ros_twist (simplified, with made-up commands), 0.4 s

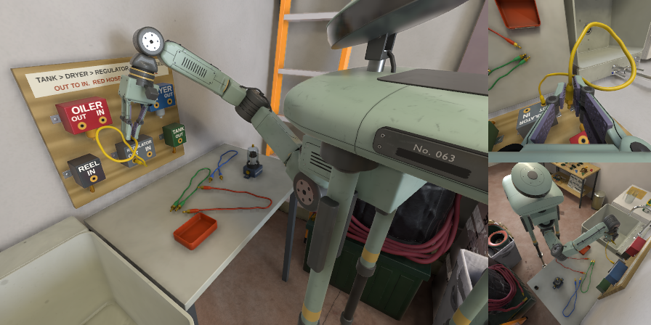R 627 354 326, 0 39 -92, -15 91 39, 14. Base. Camera -76 476 577, 70 -52 -49, -60 -80 -1

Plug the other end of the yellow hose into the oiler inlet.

twist: {linear: {x: 0.120, y: 0.048, z: 0.047}, angular: {x: 0.18, y: -0.07, z: 0.26}}
gripper: {position: 0.000}
cmd_vel: {linear: {x: 0.000, y: 0.000}, angular: {z: 0.000}}
